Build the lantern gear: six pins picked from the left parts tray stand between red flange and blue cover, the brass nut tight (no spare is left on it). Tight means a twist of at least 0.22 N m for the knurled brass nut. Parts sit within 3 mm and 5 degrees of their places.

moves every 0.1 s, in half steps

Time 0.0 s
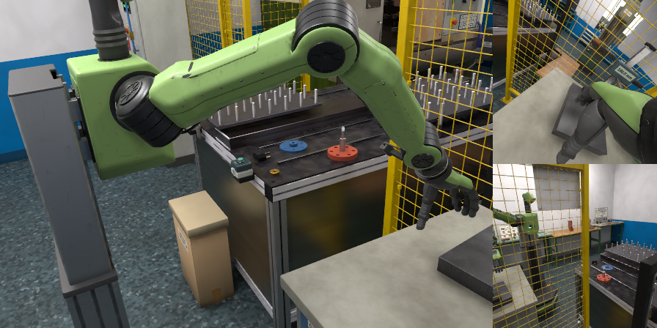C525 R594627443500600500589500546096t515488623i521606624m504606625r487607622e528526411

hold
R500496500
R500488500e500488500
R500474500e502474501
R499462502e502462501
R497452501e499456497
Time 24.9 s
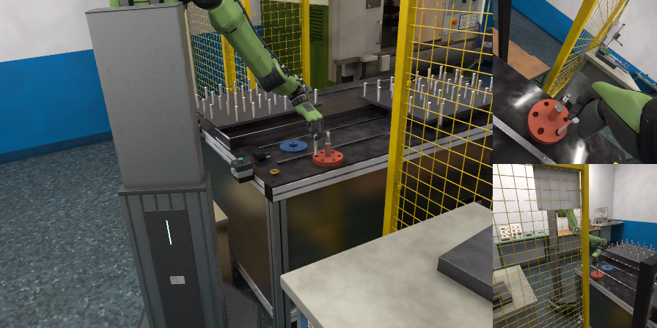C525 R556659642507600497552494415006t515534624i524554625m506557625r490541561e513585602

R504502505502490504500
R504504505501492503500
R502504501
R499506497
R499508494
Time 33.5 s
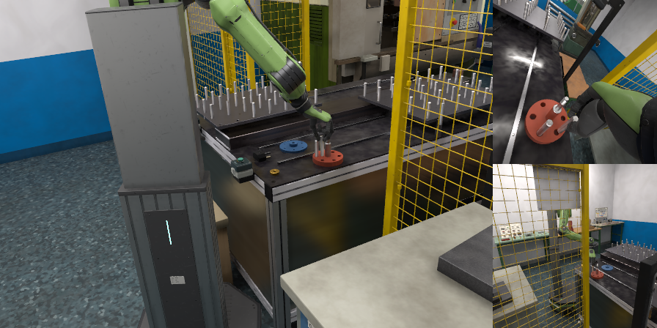C525 R560657632502600500600497491007t515536625i524558626m507557626r490541562e524578567

R501512498
hold
Rt499505499i499498499r500500499
hold
hold
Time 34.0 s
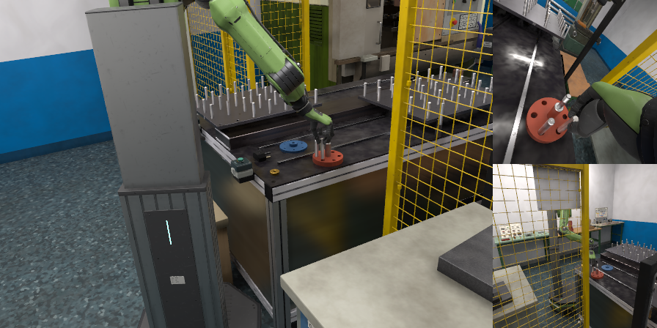C525 R560659632502600500600498490007t515536625i524558626m507557626r490541561e523579568

hold
hold
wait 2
R499500502
hold
hold
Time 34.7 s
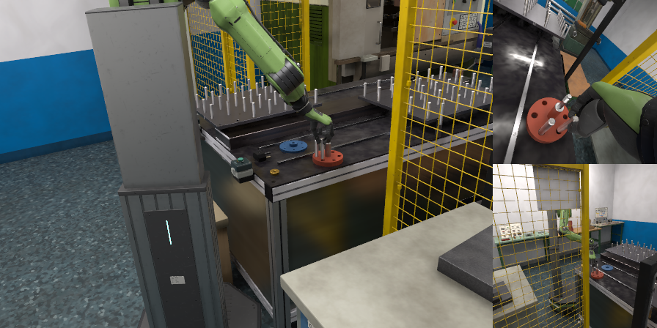C525 R560659632502600500600498490007t514536625i523558626m507558626r490541561e523579568

hold
R497500501500498500500
R496502500502498501500
hold
R498504499
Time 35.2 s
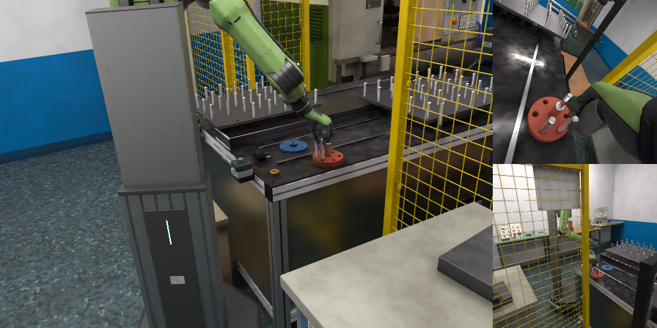C525 R560659632501600501600499491007t514536625i523558626m507558626r490541561e523579567

R501506498
R504508498
R504508498500500500500
R504510498
R501512498499502502500
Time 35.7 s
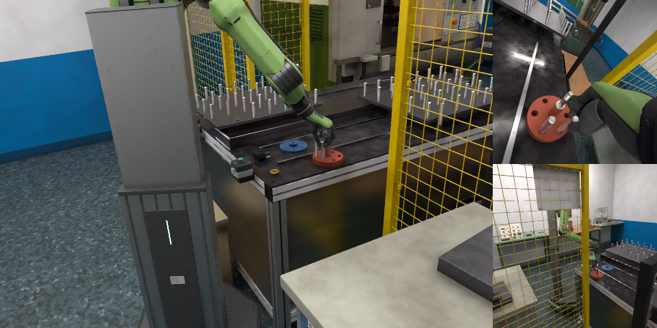C525 R561662631500600501600500491007t514536625i523558626m507558626r490541561e522579568

R499512502
R497508501
hold
R500500500
hold
R500500500500500500500t500504498m500498499
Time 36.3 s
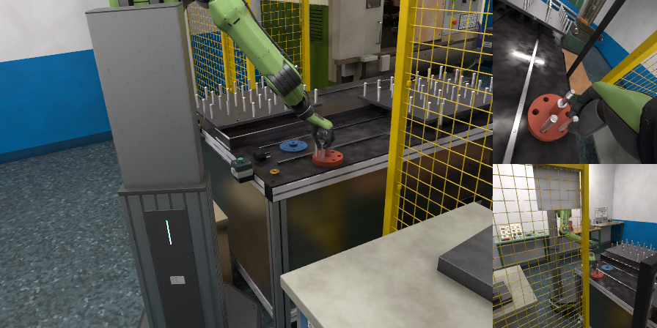C525 R560664632499600500600501490007t514536625i523558626m507558626r490541561e521580569

Rt500501500i500499500m500499500
R500502500t500499500i500501500m500501500
R500500500t500498500i500502500m500502500
R497492501t500497500i500504500m500504500
R497470501500496496500t500496500i500505500m500505500
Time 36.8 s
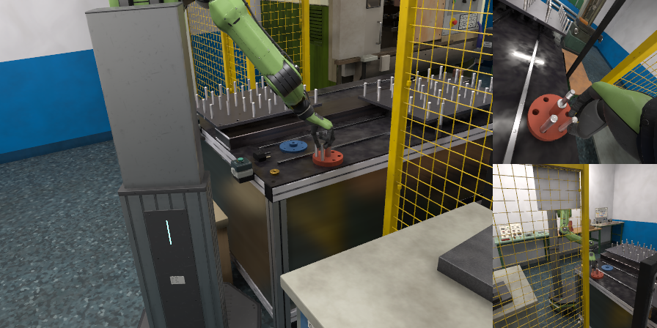C525 R560663632500600500600500490013t514533625i523561626m507561626r490541561e521580569

R498446499501494491500t500493500i500506500m500507500r500500502
R498420499500490488500r500499504
R492404505500486486500t501497500r500499504
R476408530499490490500r500500503
R459424557498492496500
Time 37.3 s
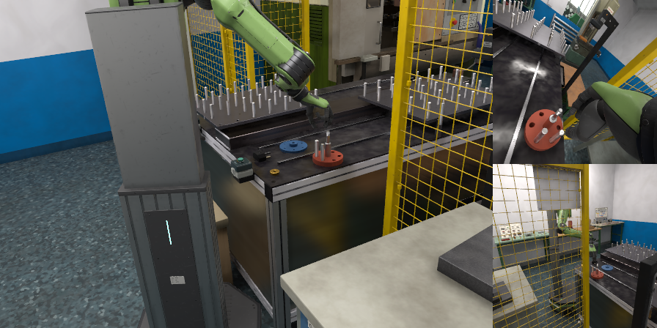C525 R559643634509600501600491499024t515527625i523566626m507567626r490540565e530571564

R443452585497478505500m500499499r500500501
R431478603497458512500
R423494612499440513500
R420498613499430509500
R418500612501426506500
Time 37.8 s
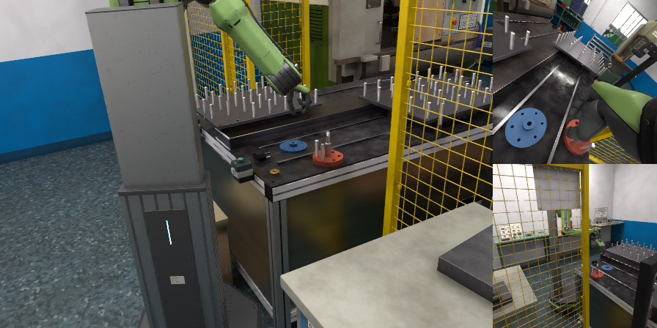C525 R539636662501600500590499544024t515527625i523566626m507566625r490540566e522581575

R418502612503428499500t500500499
R417502613504436498500
R417500613504444498500
R418500612504450498500
R418502612504456498500
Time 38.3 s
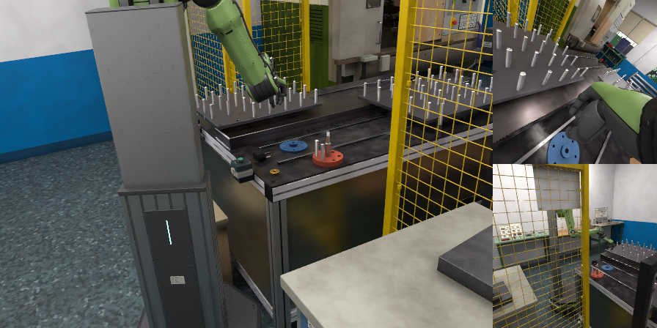C525 R518637691502600503556496583024t515527624i523566626m507566625r490540566e505591592

R418502612504460498500
R418500612504464498500
R422500606504468498500
R428504596503472499500
R443522573503480499500
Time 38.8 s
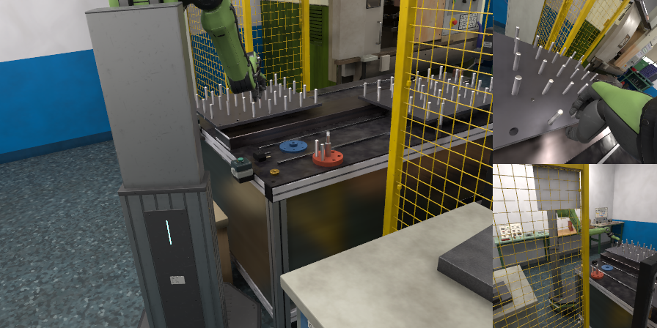C525 R499637718502600506529494596024t515527624i523566626m507566625r490540566e488590616

R462540547502486501500
R481550521
R496546507
R500530500
hold
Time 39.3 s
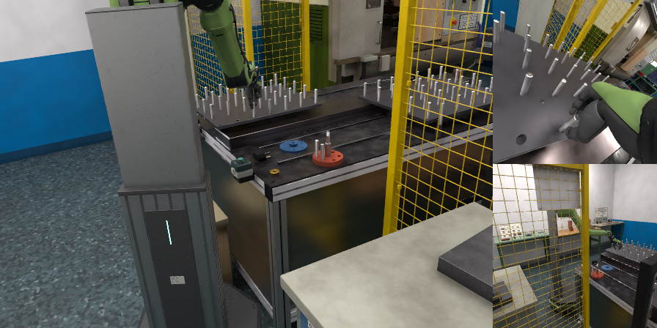C525 R495647723501600506525494597024t515527624i523566626m507566625r490540566e484587624

R498500499501500498500
hold
R500500500500500500500
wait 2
Rt500503500i500495499m500496500
Rt500504500i500494499
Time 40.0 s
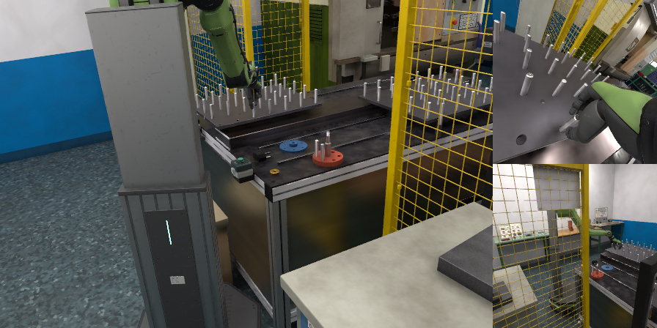C525 R495647723501600506524493597022t515527624i523565626m507565625r490540566e484587624

Ri500495500m500495500
Rt500503500i500496500m500495500
Rt500503500i500496500m500495500
Rt500503500i500495500m500495500
Rt500503500i500496500m500495500
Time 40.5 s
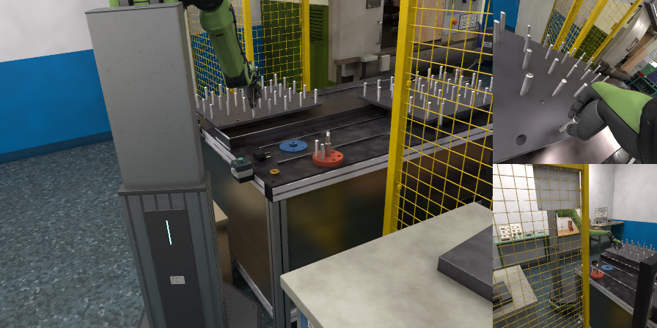C525 R495647723501600506524493597010t515533624i524557625m507557625r490540566e484587624

Rt500501500i500495500m500497500
Rt500499500i500495500m500501500
Rt500502499i500500499m500498499
Rt500506499i500500499m499497499r500500498
Rr500500497
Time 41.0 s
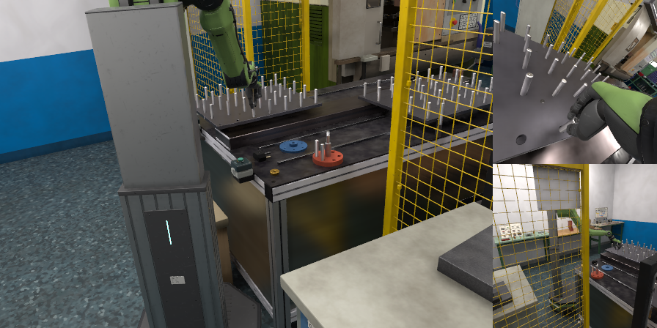C525 R495647723502600506524493597007t515532624i524555625m507556626r490540565e484587624

R500496500r500500497
R500480500499502502500t500504499i499498500r500500497
R503460499499506502500m500496498r500501498
R505446496501508503500
R509442489502510504500
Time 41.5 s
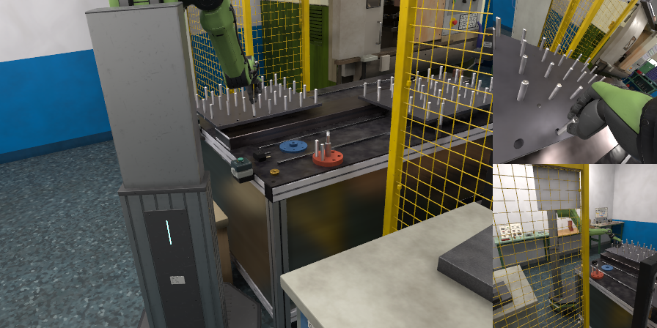C525 R496640723500600506528494596006t515533624i524555626m506555626r490541561e485588623

R517448478502512504500
R529456466502514501500
R538468453500516500500
R546478444499520502500
R557490430500524500500
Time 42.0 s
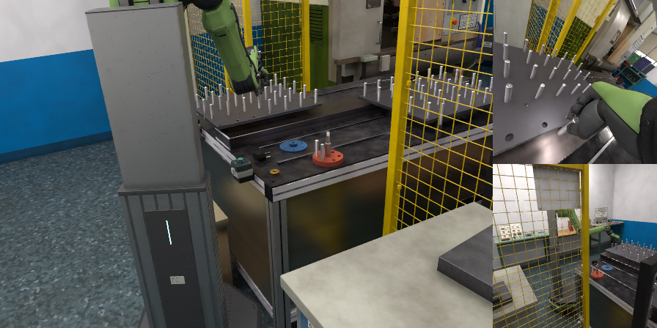C525 R504630713499600507541493591006t515533624i523555626m506555626r490541561e491591613

R566496416500526500500
R570498410499526497500
R572498411499526497500
R570500410498526496500
R570500410499524494500
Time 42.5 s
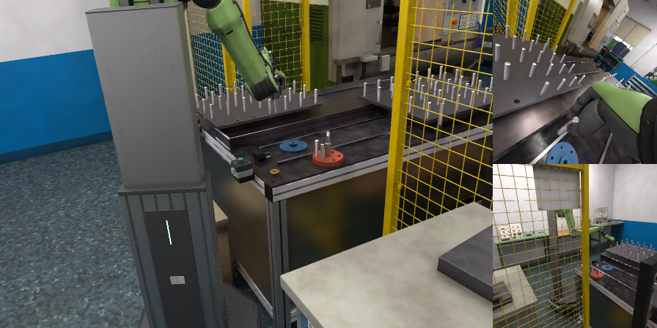C525 R520630693502600508559493580006t515533624i523555626m506555626r490541561e507590593

R570500410500524496500
R570500410502524494500
R569500409500524496500
R569498409499524494500t499504499m500498499r500500499
R568498410498522492500
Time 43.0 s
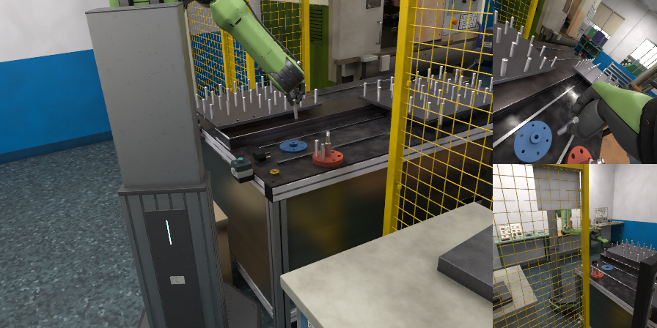C525 R540630666509599507576489564006t515533624i523555626m506555626r490541561e526577573

R567500415497518491500
R566502416497514491500
R567502415494510491500
R565502414492506490500
R565508418492502495500
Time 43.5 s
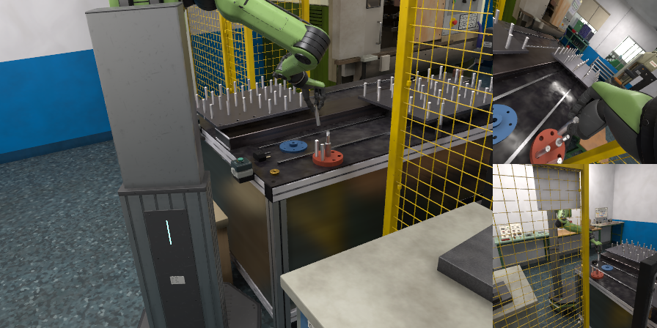C525 R558630644517598502581485556007t515533624i523554626m506556626r490541560e543553563

R559528431493500500500
R549550446494496506500
R536568463497494512500
R524580477501490513500
R515586488504488512500
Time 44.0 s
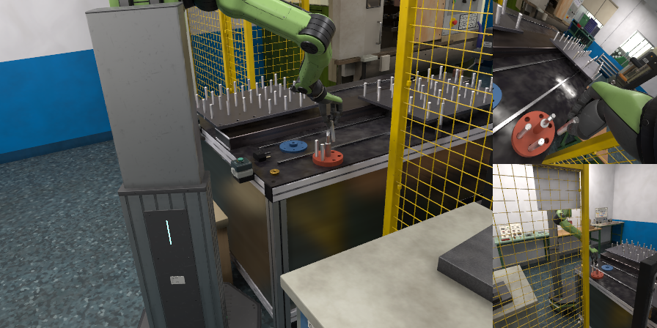C525 R569642632512599499580491559007t515533624i523554626m506556626r490541560e543550559

R508582495505486510500
R506566499506484509500
R503546499507484504500
R502522501503490502500
hold
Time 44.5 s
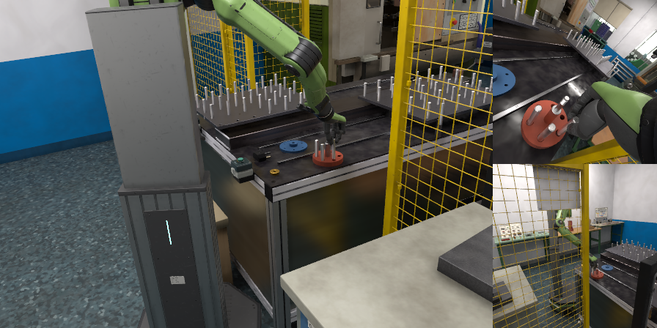C525 R571659630505600504572494569007t515533624i523554626m506556626r490541560e534564558

hold
R500498500
hold
hold
hold
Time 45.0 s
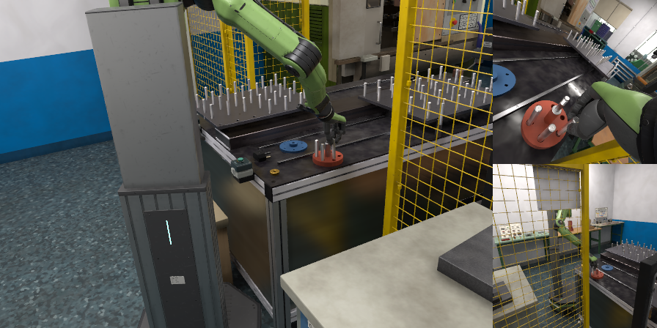C525 R571659630505600505572494569007t515533624i523554626m506556626r490541560e534564558

hold
hold
R497502501
R497504501502502501500
R500504500
R503506499
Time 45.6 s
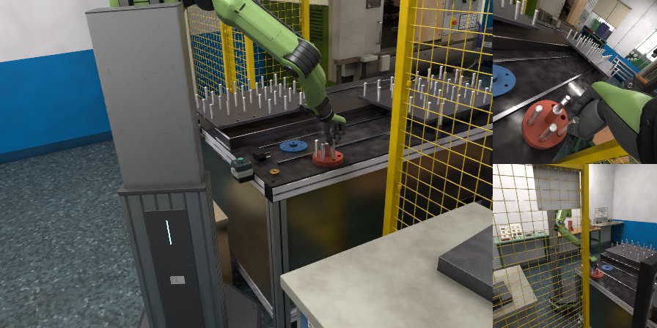C525 R571660630504600505573494568007t515533624i523554626m506556626r490541560e534565558

R503508499t501504499i500498499m500497499
R504508500
R503508502
R499512502
R497514501
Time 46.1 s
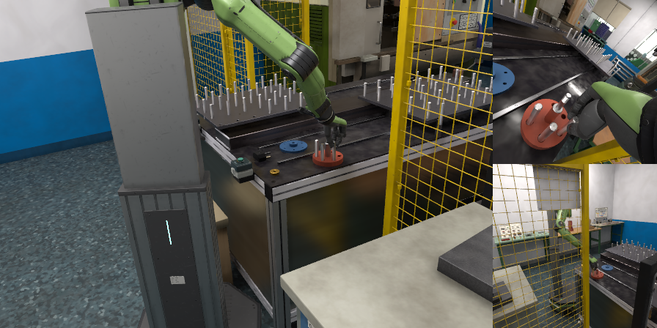C525 R571663630504600505573493568006t515533624i524554625m506556626r490541560e532567559

hold
hold
hold
R500502500t500502499i500499499m500499499
Rt500499500i500499500m500499500
R500500500t500498500i500502500m500502500
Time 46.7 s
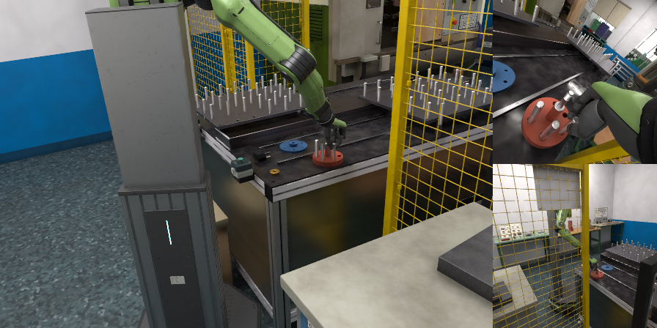C525 R571664630504600505573493568007t515532624i524554625m506556626r490541560e531569560

R500492500498500499500t500497500i500503500m500503500
R497472501495506497500t500497500i500505500m500504500
R497450501492510495500t500493500i500510500m500510500r500500501
R499424502492510490500t500497500m500508499r500499503
R497408505492508487500i500506500r500499504
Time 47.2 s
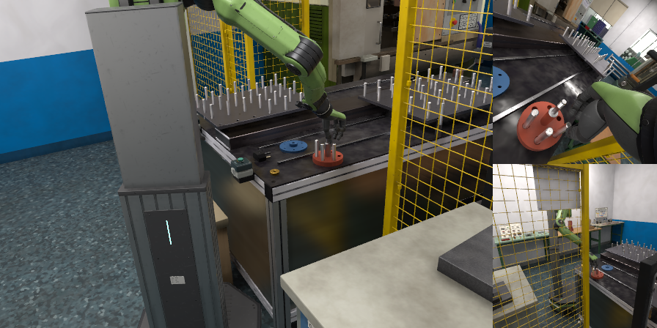C525 R572654631508600500576493565023t515526624i524564625m506565626r490541561e537561558

R483408522494506487500m500501500r500499504
R468422546500504488500r500500503
R453448572506502494500
R444472595508500498500
R438490607508498503500
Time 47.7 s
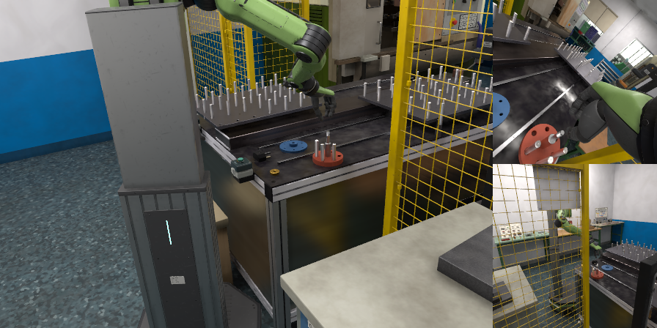C525 R563637645516599501577486562024t515527624i524566625m506566626r490540566e540558563

R437496612508496505500
R439498613506494509500
R439498616505492508500
R439498616502488508500
R438498615500484507500
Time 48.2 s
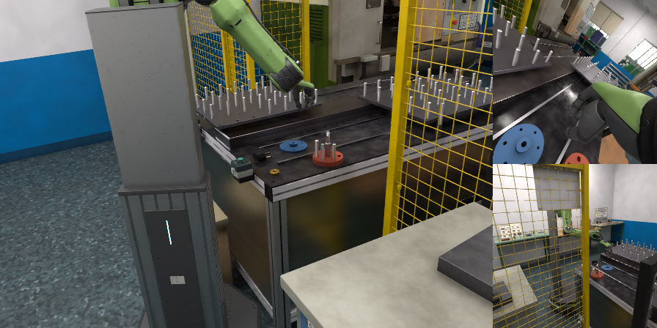C525 R547637675510599506574489566024t515527624i524566625m506566626r490540566e522581581

R437498612498480506500
R437498612500478504500
R439500613500476504500
R438500615501476506500
R436500613501478506500
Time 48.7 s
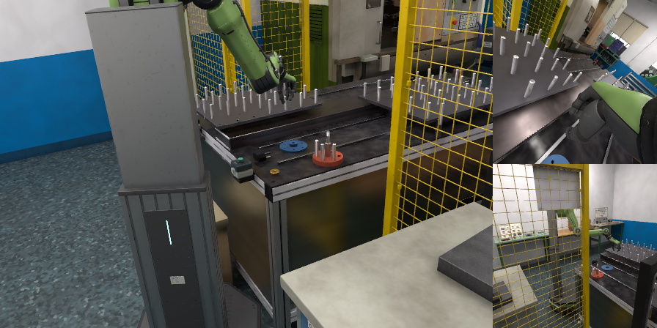C525 R530637704504600506561493579024t515527624i524566625m506566626r490540566e505587608

R438498610502478504500
R443500603501480503500
R449504593500482504500
R462522570499484502500
R475540546497486501500
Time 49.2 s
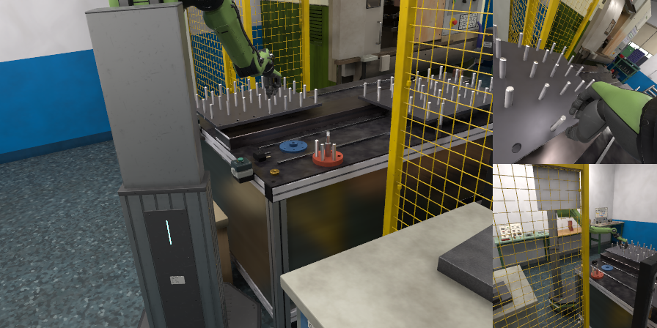C525 R516639730499600506546495589024t515527624i524566625m506566626r490540566e493579633

R489550521495488497500
R496542507495488497500
R501526498
R501510498
hold
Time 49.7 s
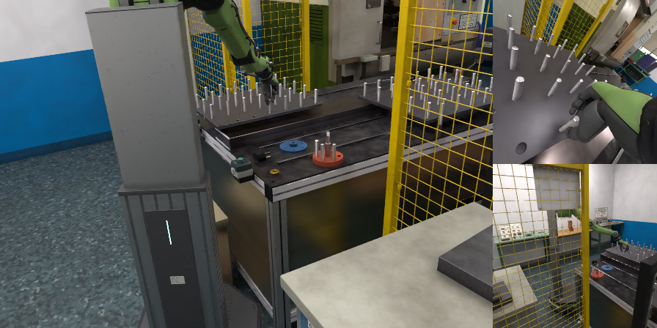C525 R515647732501600503539497592024t515527624i524566625m506566626r490540566e491572642

R501500498500500500500
hold
hold
hold
R501500498
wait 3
Rt500505500i500496500m500495500
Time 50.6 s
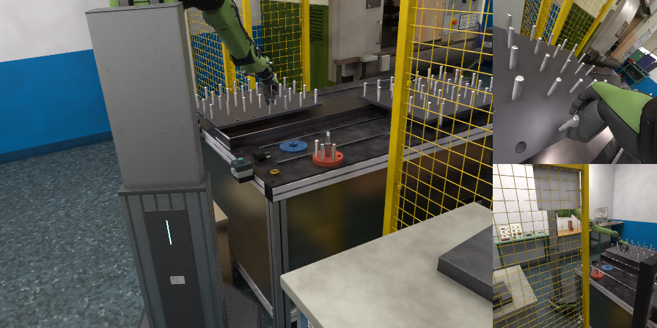C525 R515647732501600503539497592024t515527624i524566625m506566626r490540566e491572642

hold
Rt500505500i500496500m500494500
Rt500504500i500496500m500494500
Rt500504500i500496500m500494500
Rt500504500i500496500m500494499
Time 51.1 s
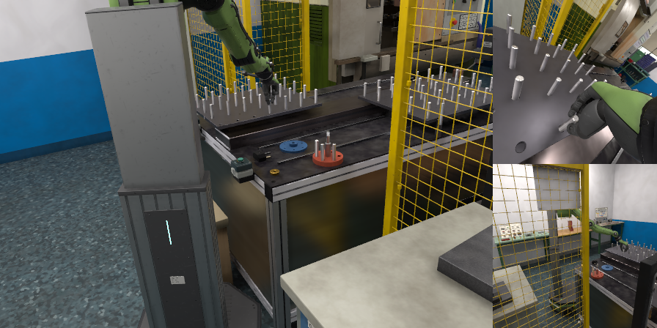C525 R515647732501600503539497592008t515534624i524559625m506557626r490540566e491572642

Rt500505500i500495500m500494499
Rt500501500i499499500m500499500
Rt500505498i499499499m500499499r500500499
Rr500500497
hold
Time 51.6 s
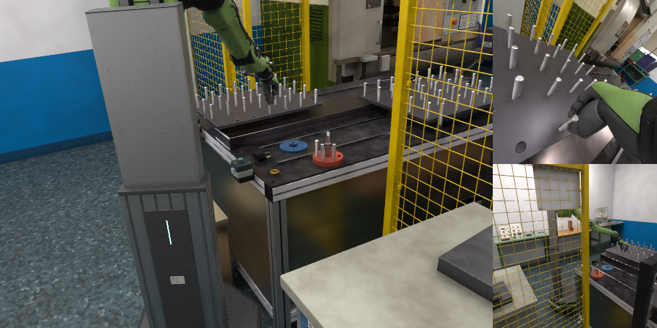C525 R515647732501600503539497592006t515536624i524559625m506555625r490540564e491572642

Ri499498499m500498499r500500497
R500488500
R500470500
R503454495500504500500t500503499r500501499
R510450485500506500500
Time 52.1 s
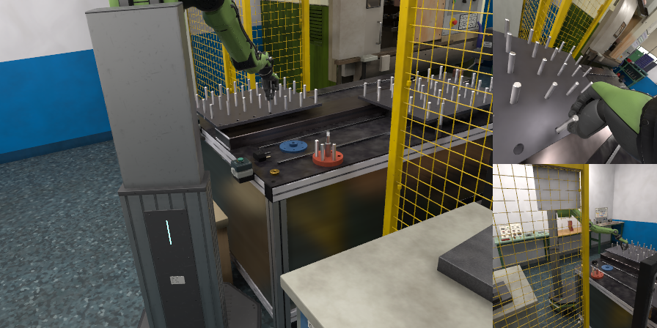C525 R515641731501600502541497591006t515535624i523559625m506555625r490541561e492575638

R522462466500512500500
R535480446500518500500
R549494427499524502500
R558498414501528503500
R564500408501532503500
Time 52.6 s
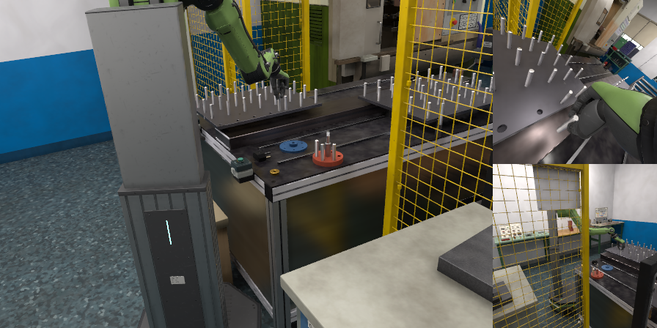C525 R525637717501600503556497583006t515535624i523559625m506555625r490541561e499584622

R566500405499536502500
R566500405499538502500
R565500406499542502500
R565500406498548503500
R567498408498554503500
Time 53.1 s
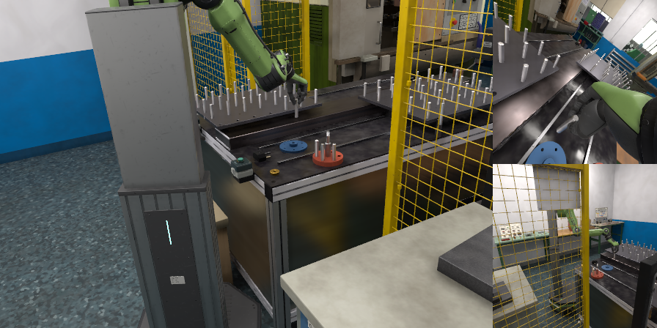C525 R544637690499600502584500554006t515535624i523559625m506555625r490541561e512585603

R566500405498562503500
R566500405498570503500
R564498405497578501500
R561498406497584498500
R560498408495584492500
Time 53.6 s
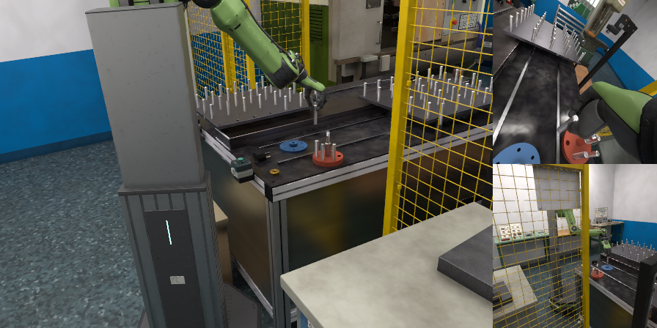C525 R560637666500600501599500489006t515535624i523559625m506555625r490541561e521581594

R556498410493578488500
R554502413492570487500
R552512419489564488500
R548528429491552492500
R540548442494532494500
